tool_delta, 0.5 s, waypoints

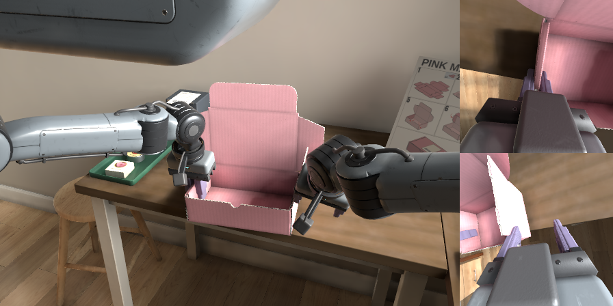R 170 465 650, 7 78 62, 92 18 -34, 69. L -81 534 783, 7 98 20, 95 0 -32, 14. Base. Camera 1289, 0 48 88, 100 1 0

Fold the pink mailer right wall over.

R517467530508466505501 L497501502502500505486 B500500500
